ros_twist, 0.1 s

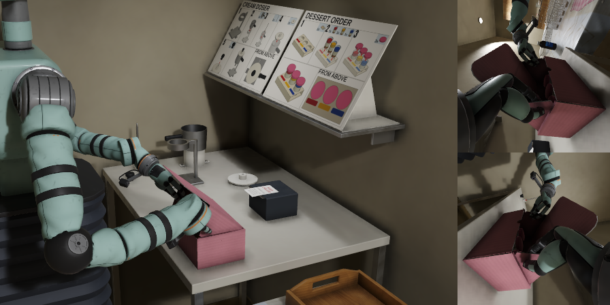R 376 -211 112, 57 25 -78, 7 93 35, 1, tips 11 24 103, 17 37 103, 4 40 106. L 378 -26 114, 57 -25 -78, -7 93 -35, 1, tips 11 -24 104, 18 -37 103, 3 -40 106. Base. Camera -151 -1417 765, 41 85 -33, 90 -44 1

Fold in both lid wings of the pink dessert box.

right_twist: {linear: {x: 0.000, y: 0.000, z: 0.000}, angular: {x: 0.00, y: 0.00, z: 0.00}}
right_gripper: {position: 0.007}
right_thumb: {thumb_x: 0.005, thumb_y: -0.024, thumb_z: 0.000}
right_index: {index_x: 0.000, index_y: 0.032, index_z: 0.007}
right_middle: {middle_x: -0.002, middle_y: 0.037, middle_z: 0.006}
left_twist: {linear: {x: 0.000, y: 0.000, z: 0.000}, angular: {x: 0.00, y: 0.00, z: 0.00}}
left_gripper: {position: 0.006}
left_thumb: {thumb_x: -0.001, thumb_y: 0.017, thumb_z: 0.000}
left_index: {index_x: 0.001, index_y: -0.038, index_z: 0.006}
left_middle: {middle_x: -0.004, middle_y: -0.035, middle_z: -0.001}
cmd_vel: {linear: {x: 0.000, y: 0.000}, angular: {z: 0.00}}
